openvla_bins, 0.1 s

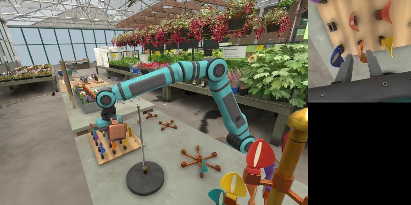R -213 188 707, 2 95 33, 84 -19 51, 29. Base. Camera 509, -5 -94 -35

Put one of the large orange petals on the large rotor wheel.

128 136 131 128 128 128 68 128 128 128
